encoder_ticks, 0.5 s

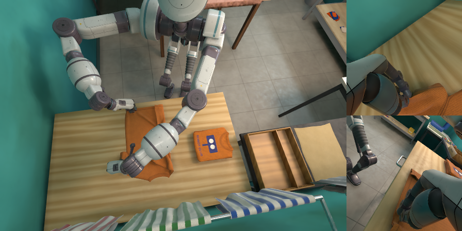R joints -42 122 71 106 130 -68 -78, 637 -213 818, 0 0 -100, -40 92 0, 0, tips 20 55 152, 30 64 155, 7 60 154. L joints 122 1 -79 34 99 -62 -38, 998 -138 830, 0 1 -100, -41 91 1, 0, tips 22 -56 150, 33 -67 154, 6 -68 154. Torso joints 269. Base. Camera 952 137 1814, -33 -5 -94, -25 97 3
1566,3434,2861,3252,3525,1270,1164,0,20,55,152,30,64,155,7,60,154,3435,2056,1151,2436,3180,1342,1613,0,22,-56,150,33,-67,154,6,-68,154,269,0,0,2048

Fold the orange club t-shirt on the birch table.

1569,3436,2861,3255,3527,1270,1169,0,21,52,153,30,65,155,6,64,155,3438,2066,1153,2452,3178,1337,1622,0,25,-80,139,29,-47,145,7,-58,149,269,0,0,2048
